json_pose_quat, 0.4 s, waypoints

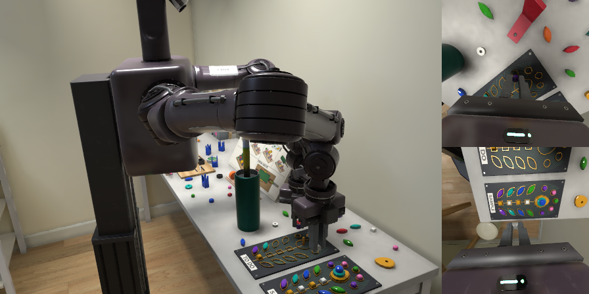R 388 -270 956, 0 1 -100, 96 30 0, 12. L 432 -18 854, 0 0 -100, 87 -50 0, 13. Base. Camera 96 -957 1460, 11 94 -33, 99 -13 -5
{"right": {"position": [0.388, -0.270, 0.956], "rotation": [0.003, -0.594, -0.805, -0.001], "gripper": 0.012}, "left": {"position": [0.432, -0.018, 0.854], "rotation": [0.001, -0.865, -0.502, 0.000], "gripper": 0.013}, "base": [0.000, 0.000, 0.000]}

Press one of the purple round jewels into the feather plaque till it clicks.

{"right": {"position": [0.376, -0.280, 0.918], "rotation": [0.002, -0.594, -0.805, -0.002], "gripper": 0.000}, "left": {"position": [0.430, -0.020, 0.840], "rotation": [0.002, -0.868, -0.497, 0.001], "gripper": 0.000}}
